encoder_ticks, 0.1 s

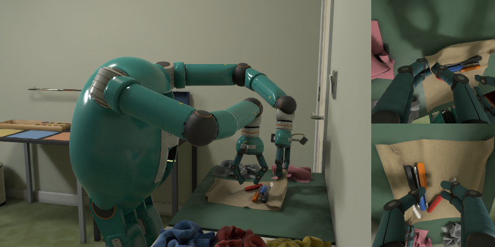R joints 73 35 -63 100 74 -95 -98, 415 -50 882, -1 -1 -100, -100 10 1, 29, tips 0 -24 145, 12 23 147, -12 23 146. L joints 92 42 -92 79 -73 62 -51, 509 68 880, -4 -23 -97, -20 -95 23, 0, tips 0 5 147, 12 -6 148, -12 -6 147. Torso joints 487. Base. Camera 572 -1354 1299, -27 95 -17, 96 27 -1
2875,2442,1328,3188,2889,964,934,29,0,-24,145,12,23,147,-12,23,146,3094,2522,999,2951,1216,2750,1468,0,0,5,147,12,-6,148,-12,-6,147,487,0,0,2048

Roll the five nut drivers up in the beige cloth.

2875,2428,1329,3179,2884,961,982,29,0,-24,145,12,23,147,-12,23,146,3100,2508,993,2929,1211,2758,1475,0,0,-20,132,12,14,138,-12,12,138,487,0,0,2048
